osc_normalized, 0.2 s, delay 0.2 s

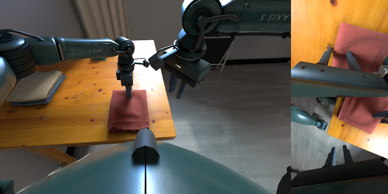R 363 -96 924, 0 0 -100, 77 64 1, 22. L 499 77 775, -15 -1 -99, -99 -6 15, 48. Base. Head 0 50. Camera 106 0 1203, 64 0 -77, 0 -100 0

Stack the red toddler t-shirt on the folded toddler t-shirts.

[0.000, 0.000, 0.000, 0.000, 0.000, 0.000, 0.59, 0.002, 0.003, -0.003, 0.000, 0.000, 0.000, 0.12, 0.000, 0.000, 0.000, 0.000, 0.000]
